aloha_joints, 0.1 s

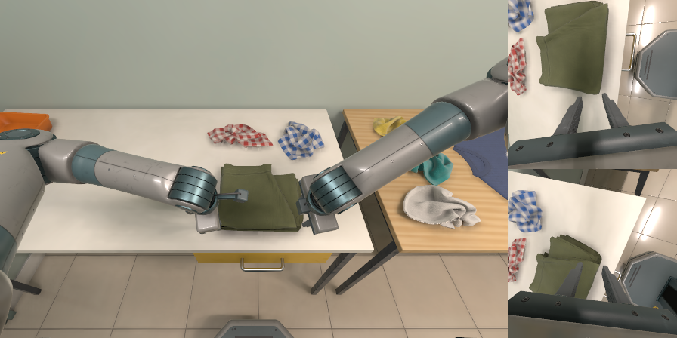R joints 95 31 -126 140 -133 74 18, 453 -146 945, 33 0 -94, -93 -20 -33, 48. L joints 72 32 -98 137 48 -95 27, 455 111 944, 33 1 -94, -93 -20 -32, 48. Torso joints 811. Base. Head 0 50. Camera 133 0 1531, 64 0 -77, 0 -100 0
[1.258, 0.563, -1.706, 2.395, 0.846, -1.664, 0.465, 0.37, 1.665, 0.536, -2.202, 2.438, -2.315, 1.289, 0.315, 0.37, 0.811, 0.000, 0.000, 0.000, -0.001, 0.872]

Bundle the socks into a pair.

[1.295, 0.615, -1.641, 2.359, 0.986, -1.616, 0.430, 0.37, 1.728, 0.615, -2.180, 2.398, -2.162, 1.206, 0.101, 0.37, 0.810, 0.000, 0.000, 0.000, -0.001, 0.873]
